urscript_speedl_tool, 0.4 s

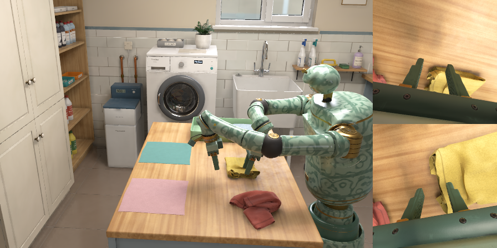R 274 725 1346, -24 97 0, 1 0 100, 44. L 141 706 1349, 24 97 1, 2 -2 100, 44. Base. Camera 778, 0 36 93, 100 -1 0

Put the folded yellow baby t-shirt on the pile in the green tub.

speedl(in_tool([-0.012, 0.038, -0.025, 0.02, 0.02, 0.01]), a=5) # right
rq_move(162) # right
speedl(in_tool([-0.019, 0.035, -0.004, 0.03, -0.01, -0.01]), a=5) # left
rq_move(158) # left
set_base([0.000, 0.000, 0.000])
